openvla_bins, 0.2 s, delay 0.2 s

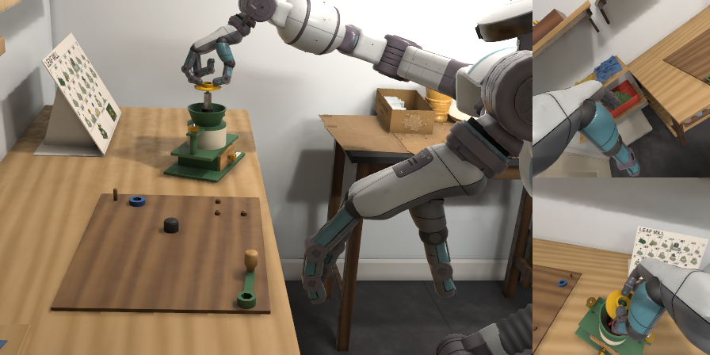R -155 -239 1779, -6 100 1, -99 -6 11, 13, tips 24 34 134, 26 79 136, 9 55 80. L 126 114 747, -5 93 37, 100 3 5, 119, tips 21 13 152, 30 -130 154, 6 -130 154. Base. Camera 665, 5 -93 -37

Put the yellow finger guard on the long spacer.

128 132 130 128 128 128 0 128 128 128 128 128 128 128 128 128 128 128 128 128 128 128 255 128 128 128 128 128 128 128 128 128 128 128 128
